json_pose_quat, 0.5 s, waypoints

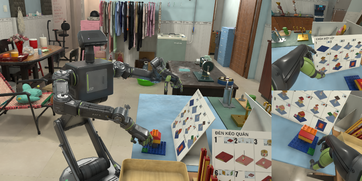R 607 -58 58, -14 22 -96, 80 60 2, 42, tips 18 9 118, 14 89 121, 6 44 74, -10 40 66, -21 40 59. L 499 315 247, 49 -41 -77, -64 -77 0, 54, tips 15 0 124, 15 -94 125, 6 -43 74, -10 -40 66, -22 -40 59. Base. Camera 1384 -833 739, -69 64 -33, 67 74 3
{"right": {"position": [0.607, -0.058, 0.058], "rotation": [0.114, -0.441, -0.888, -0.067], "gripper": 0.042, "thumb": [0.018, 0.009, 0.118], "index": [0.014, 0.089, 0.121], "middle": [0.006, 0.044, 0.074], "ring": [-0.010, 0.040, 0.066], "little": [-0.021, 0.040, 0.059]}, "left": {"position": [0.499, 0.315, 0.247], "rotation": [0.116, 0.884, -0.320, 0.321], "gripper": 0.054, "thumb": [0.015, 0.000, 0.124], "index": [0.015, -0.094, 0.125], "middle": [0.006, -0.043, 0.074], "ring": [-0.010, -0.040, 0.066], "little": [-0.022, -0.040, 0.059]}, "base": [0.000, 0.000, 0.000]}

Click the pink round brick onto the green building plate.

{"right": {"gripper": 0.072, "thumb": [0.015, -0.012, 0.123], "index": [0.015, 0.106, 0.124], "middle": [0.006, 0.044, 0.073]}, "left": {"ring": [-0.010, -0.041, 0.066], "little": [-0.021, -0.040, 0.059]}}
